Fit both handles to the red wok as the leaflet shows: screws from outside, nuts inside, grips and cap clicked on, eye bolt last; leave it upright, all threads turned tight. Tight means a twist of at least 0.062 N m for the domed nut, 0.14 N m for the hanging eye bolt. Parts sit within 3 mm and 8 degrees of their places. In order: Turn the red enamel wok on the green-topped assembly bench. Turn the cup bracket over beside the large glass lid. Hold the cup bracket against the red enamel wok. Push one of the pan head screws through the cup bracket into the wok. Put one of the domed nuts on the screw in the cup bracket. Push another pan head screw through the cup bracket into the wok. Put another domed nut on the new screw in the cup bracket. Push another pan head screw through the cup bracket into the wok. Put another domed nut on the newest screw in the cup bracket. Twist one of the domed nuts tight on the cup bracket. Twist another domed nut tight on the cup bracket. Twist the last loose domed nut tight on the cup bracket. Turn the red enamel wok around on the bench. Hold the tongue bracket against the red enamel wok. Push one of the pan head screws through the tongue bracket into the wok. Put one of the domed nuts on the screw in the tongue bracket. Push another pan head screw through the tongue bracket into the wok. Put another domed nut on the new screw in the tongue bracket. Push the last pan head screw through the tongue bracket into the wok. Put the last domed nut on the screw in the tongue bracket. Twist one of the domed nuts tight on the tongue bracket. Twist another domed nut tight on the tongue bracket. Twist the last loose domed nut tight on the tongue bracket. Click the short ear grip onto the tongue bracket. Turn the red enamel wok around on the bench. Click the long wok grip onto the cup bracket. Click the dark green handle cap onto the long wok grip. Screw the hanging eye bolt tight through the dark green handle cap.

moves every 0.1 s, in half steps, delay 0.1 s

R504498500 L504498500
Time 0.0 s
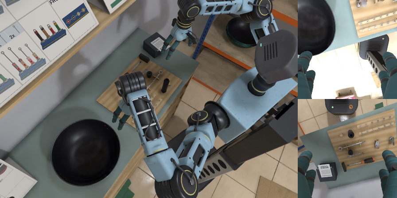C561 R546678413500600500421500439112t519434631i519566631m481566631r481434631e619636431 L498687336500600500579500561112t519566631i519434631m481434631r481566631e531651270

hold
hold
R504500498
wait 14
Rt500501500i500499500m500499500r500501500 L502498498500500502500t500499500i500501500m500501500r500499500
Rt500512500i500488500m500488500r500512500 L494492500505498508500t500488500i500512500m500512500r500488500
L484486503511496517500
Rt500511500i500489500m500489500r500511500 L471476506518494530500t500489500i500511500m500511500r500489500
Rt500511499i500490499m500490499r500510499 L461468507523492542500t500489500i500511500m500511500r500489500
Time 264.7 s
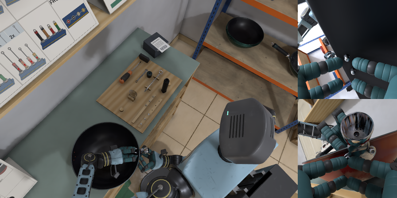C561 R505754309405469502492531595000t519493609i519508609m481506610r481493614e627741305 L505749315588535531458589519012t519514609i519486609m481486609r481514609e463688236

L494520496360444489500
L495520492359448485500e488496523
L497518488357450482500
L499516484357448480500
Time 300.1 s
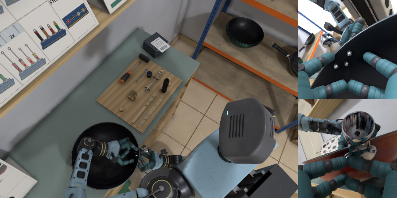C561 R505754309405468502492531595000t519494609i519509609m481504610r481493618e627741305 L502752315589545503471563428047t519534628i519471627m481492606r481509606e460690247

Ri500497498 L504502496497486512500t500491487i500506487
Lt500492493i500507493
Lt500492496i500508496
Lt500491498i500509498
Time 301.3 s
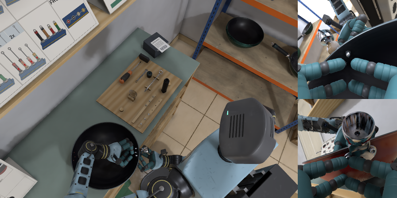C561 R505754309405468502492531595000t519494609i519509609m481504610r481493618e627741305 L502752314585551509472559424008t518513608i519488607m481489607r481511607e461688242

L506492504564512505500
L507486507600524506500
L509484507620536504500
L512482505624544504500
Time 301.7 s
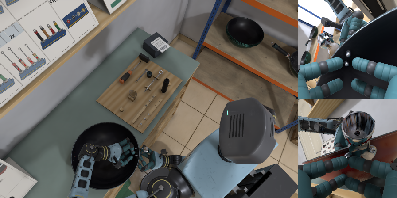C561 R505754309405468502492531595000t519494609i519509609m481504610r481493618e627741305 L502752315585550516469572437011t518514609i519487609m481486609r481514609e462687239

L514482503624546502500
L514482499624548502500
L514482495624552502500
L513482491624554502500e492514527
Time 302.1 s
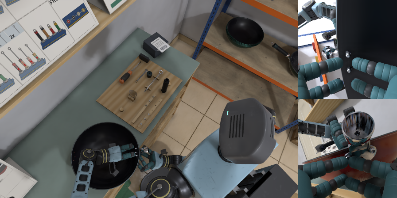C561 R505754309405468502492531595000t519494609i519509609m481504610r481493618e627741305 L504748316590535525461591513011t518514609i519487609m481486609r481514609e463689238

L513484487624558504500e491518533
L513488485624558504500
L513490483624558504500
L509494485604546502500
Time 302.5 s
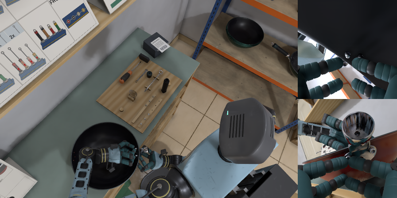C561 R505754309405468502492531595000t519494609i519509609m481504610r481493618e627741305 L506746314596523518471564571011t518514609i519487609m481486609r481514609e462692242

L507496489568530502500
hold
hold
hold
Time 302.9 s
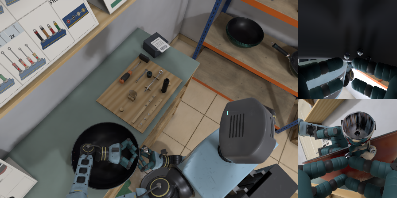C561 R505754309405468502492531595000t519494609i519509609m481504610r481493618e627741305 L507745312598519505492516598011t518514609i519487609m481486609r481514609e461694245

hold
R502498498492496501500
R502496498484494501500
R502496496478490502500e500500500
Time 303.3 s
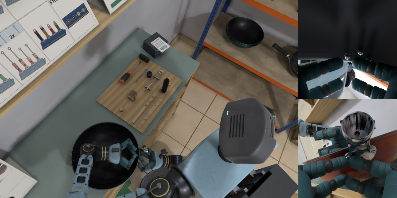C561 R505754309405468502491533594000t519494609i519509609m481504610r481493618e627741305 L507745312598519504493515599011t518514609i519487609m481486609r481514609e461694245

R502496496476490502500
hold
R502498498490496501500
hold
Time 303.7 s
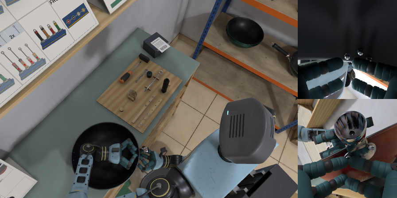C561 R505754308405468501486544589000t519494609i519509609m481504610r481493618e627741305 L507745312598519504493515599011t518514609i519487609m481486609r481514609e461694245

hold
hold
R500498498492498499500
R502496498484494501500e496498494
R502496496476492502500
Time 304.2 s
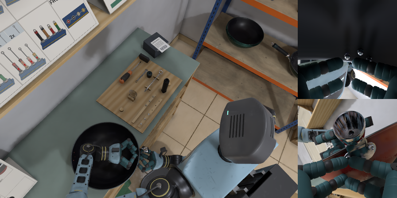C561 R505754308405468501485545588000t519494609i519509609m481504610r481493618e627741305 L507745312598519505493515599011t518514609i519487609m481486609r481514609e461694245

R502496496476490502500
R502496496482492501500e496498496
hold
Rm500497498
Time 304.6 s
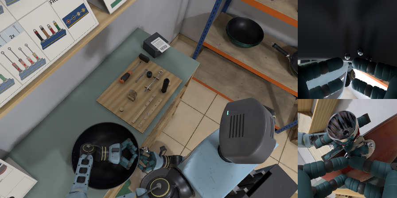C561 R505754308405468500481555581000t519494609i519509609m481504610r481493618e627741305 L507745312598519505493515599011t518514609i519487609m481486609r481514609e461694245

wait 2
Rt500502499i500498499m500498499r500501500
Rt500501500i500499500m500499500
Rt500499500i500501500m500501500r500499500
Rt500496500i500503500m500504500r500496500
Rt500494500i500506500m500506500r500494500
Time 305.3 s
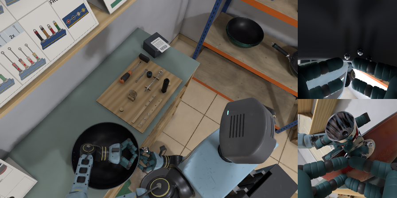C561 R505754308405468500481557580000t519493609i519510609m481504610r481493618e627740304 L507745312598519504493515599011t518514609i519487609m481486609r481514609e461694245

Rt500494500m500510500r500488495
Rt500496500i500502499r500490491
R502500500m500505499r500496492
Rt500499500r500501495
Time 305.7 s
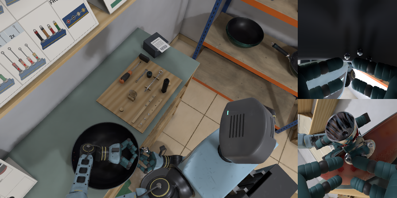C561 R505753308405468500481557580011t519487609i519514609m481513610r481483613e627740304 L507745312598519505493515599011t518514609i519487609m481486609r481514609e461694245

Rr500503498
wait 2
R502500500502502500500
R502500502514506501500e498502500
R502502504528512500500e500502504
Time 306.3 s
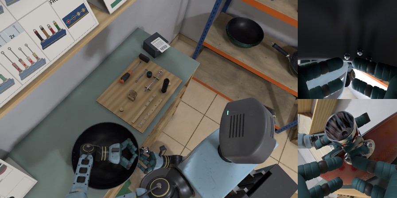C561 R505754308405468500481556580011t519486609i519514609m481514609r481485609e627740304 L507745312598519504493515599011t518514609i519487609m481486609r481514609e461694245

R502502506540516499500e500504506
R502502506544518498500e502502506
R502502506542516497500
R502502504536514497500e500500502
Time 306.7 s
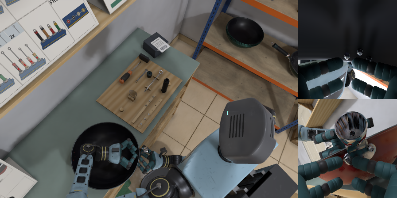C561 R505754309405468501487541590011t519486609i519514609m481514609r481485609e627741305 L507745312598519505493515599011t518514609i519487609m481486609r481514609e461694245

R502500504524510498500
R502500502514506499500
hold
hold
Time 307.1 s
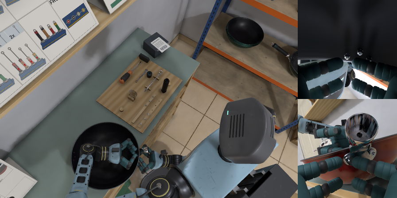C561 R505754309405469502494526596011t519486609i519514609m481514609r481485609e627741305 L507745312598519504493515599011t518514609i519487609m481486609r481514609e461694245

hold
Rt500505500i500495500m500495500r500505499
R502498502
Rt500505500m500495500r500505500
Rt500505500i500495500m500495500r500505500
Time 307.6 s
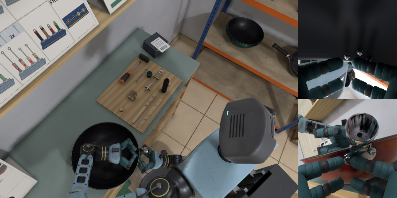C561 R505754309405469502494525597005t519490609i519511609m481511609r481488609e627741305 L507745312598519504493515599011t518514609i519487609m481486609r481514609e461694245

R502500500t500505500i500496500m500495500r500505500
Rt500499500i500496500m500495500r500505500
Rt500503497i500495496m500496496r500505496
Rt500510490i500484485m500486486r500514486
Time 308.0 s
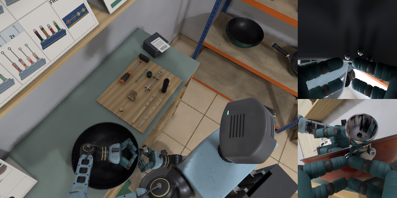C561 R505755310405469502494525597000t519493610i519508610m481506609r481493609e627741305 L507745312598519504493515599011t518514609i519487609m481486609r481514609e461694245

Rt500517483i500478475m500479475r500521475
Rt500518481i500477471m500479474r500521474
Rm500479475r500521476
Rm500479476
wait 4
R502498498492498501500
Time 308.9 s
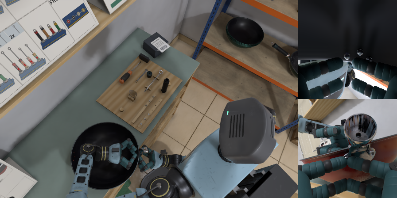C561 R505755310405469502494525597000t519492609i519507609m481504606r481495606e627741305 L507745312598519504493515599011t518514609i519487609m481486609r481514609e461694245

R502498496486494501500
R502498496480492502500e498500498
R502498496480492502500
R502498496484494503500
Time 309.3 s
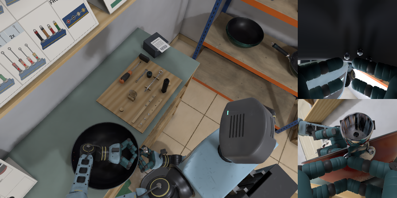C561 R505754309405469502491532594000t519493609i519507609m481504606r481495606e627741305 L507745312598519504493515599011t518514609i519487609m481486609r481514609e461694245

hold
R502498498496498500500
hold
hold
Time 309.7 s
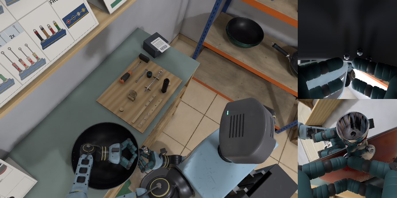C561 R505754309405468502489537592000t519493609i519507609m481504606r481495606e627741305 L507745312598519504493515599011t518514609i519487609m481486609r481514609e461694245

hold
R502498498492496501500
R502498498486494501500
R502498496480492502500
R502498496478492502500e498500498
